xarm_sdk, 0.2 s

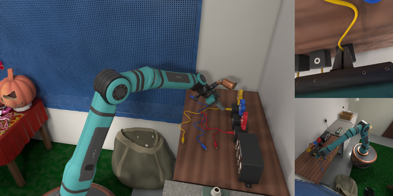R 937 267 43, 64 -30 -71, 42 91 0, 3. Base. Camera 287 -709 873, 18 81 -56, 97 -23 -3
arm.set_servo_cartesian([936.6, 267.4, 43.1, -179.8, 44.7, 155.0])
arm.set_gripper_position(20)
base.move(0.0, 0.0, 0.0)

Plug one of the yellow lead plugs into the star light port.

arm.set_servo_cartesian([934.3, 267.2, 40.5, -179.8, 46.1, 155.0])
arm.set_gripper_position(0)
base.move(1.0, -0.4, -0.2)
